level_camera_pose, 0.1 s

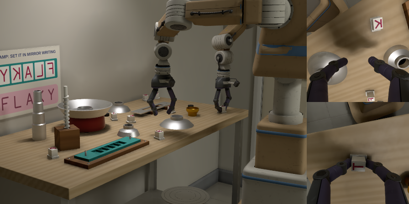R 323 476 2106, 0 100 0, -74 0 -67, 21, tips 0 -18 146, 0 20 146. L 38 413 1760, 0 100 0, -88 0 -47, 41, tips 0 29 146, 0 -28 146. Base. Camera 1280, 0 21 98, 100 -1 0
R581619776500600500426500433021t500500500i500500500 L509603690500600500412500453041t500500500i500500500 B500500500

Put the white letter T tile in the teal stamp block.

R580616776500600500429500430006t500511496i500485494
